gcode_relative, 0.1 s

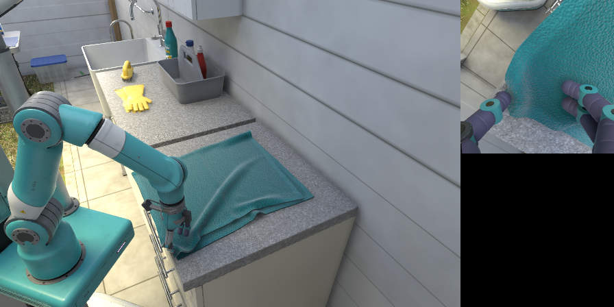R 369 123 902, 0 0 -100, 0 100 0, 48, tips 0 -32 122, 10 29 123, -10 30 123. Camera 671 -350 1578, -25 77 -58, 95 31 0

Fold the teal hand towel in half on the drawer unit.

G91 G1 X-0.2 Y0.0 Z1.1 A0.0 B0.0 C-0.2 S50.9
